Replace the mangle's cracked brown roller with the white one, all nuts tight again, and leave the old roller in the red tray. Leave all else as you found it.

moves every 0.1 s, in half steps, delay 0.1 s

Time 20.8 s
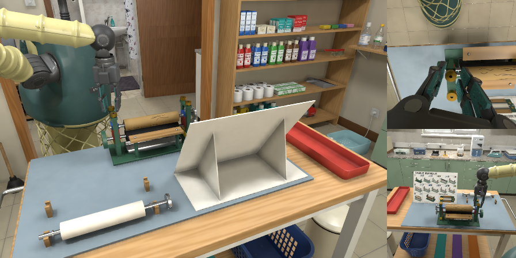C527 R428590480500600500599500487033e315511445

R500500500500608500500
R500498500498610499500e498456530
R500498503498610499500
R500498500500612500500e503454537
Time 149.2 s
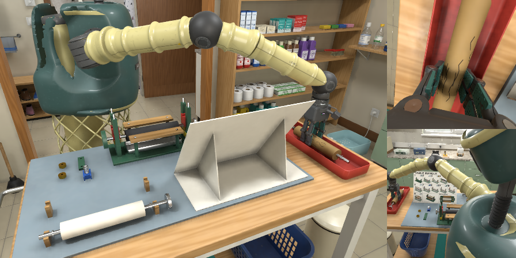C527 R623632496501600500408501461043e512529486

hold
hold
hold
hold
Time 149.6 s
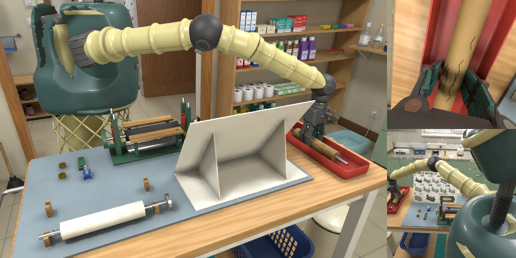C527 R623633496501600500408501461054e512529486

hold
R499500502
R499502502
R500502500
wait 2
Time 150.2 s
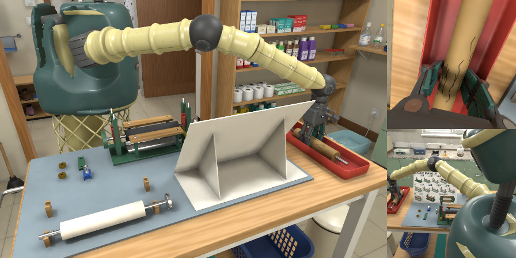C527 R623634496501600500408501461054e512529486

hold
R499470502
R500438500
R500406500
R499390502e481446495
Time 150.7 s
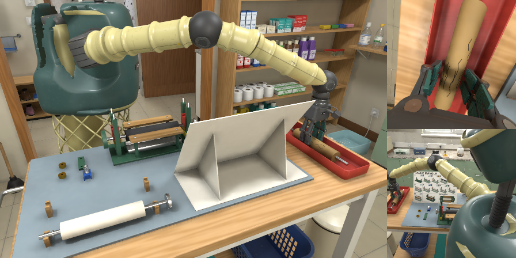C527 R623626496501600500408501461054e510522486

R500380503e480446493
R500380500
R500380500
R502380501
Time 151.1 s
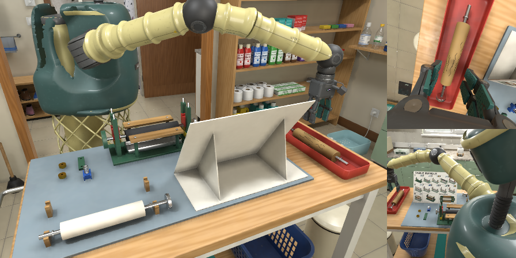C527 R623601496501600500408501461054e506510486

R502380501e485458508
R499382502
R500388500
R500398500
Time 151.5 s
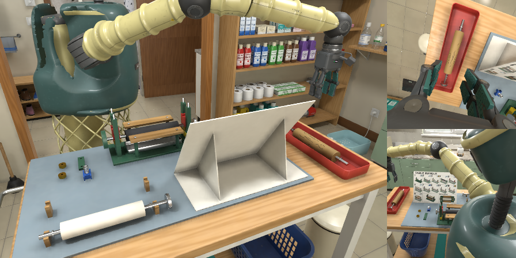C527 R623578496501600500408501461054e503503487

R500420503
R500448503
R500476500
hold
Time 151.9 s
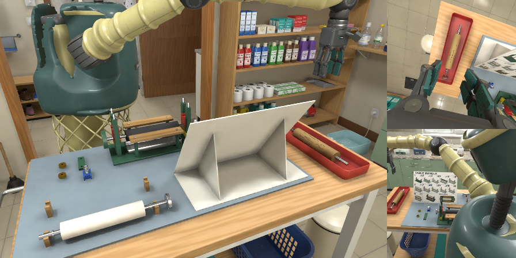C527 R623560496501600500408501461054e502497491

R500500500
hold
hold
B498500494
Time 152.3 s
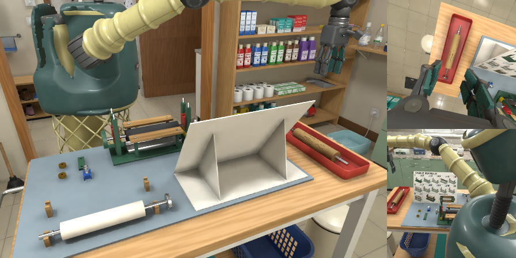C527 R623560496501600500408501461054e502497491

B495500484
B492500473
R495496496 B488500461
R495498496 B485501451
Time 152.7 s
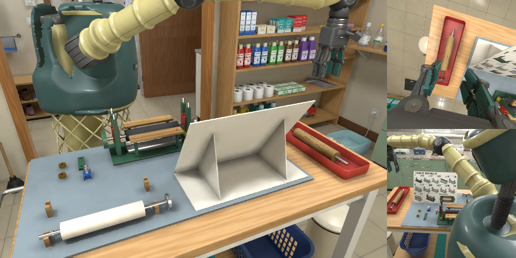C527 R617560485501600500406500465054e496497486

B482501443
R496496499 B480501435
B478501429
R497496500 B476502424
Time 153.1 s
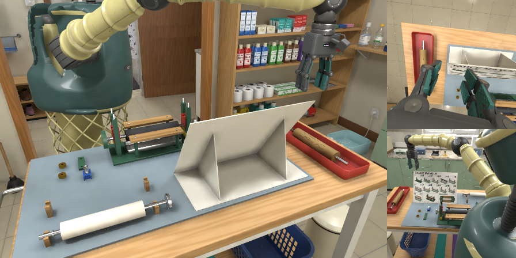C527 R583560443501600500401501484054e459497465

R497498500 B475502421
B475502422
B475502422
B477502425
